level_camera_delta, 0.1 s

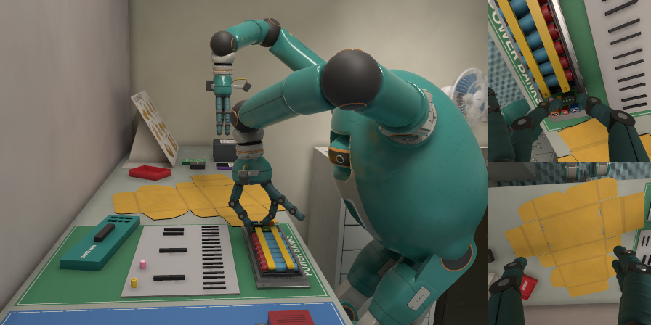R -61 177 1286, 0 100 0, 10 0 -99, 126, tips 0 -75 146, 12 74 147, -12 74 147. L 35 340 942, 11 99 -1, -95 11 28, 65, tips 0 21 146, 12 -104 128, -12 -19 147. Base. Camera 386, 1 22 98, 100 -3 0

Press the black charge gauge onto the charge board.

R500499500500500500500 L505491500499500503499t500500500i500500500m500499501 B500500500
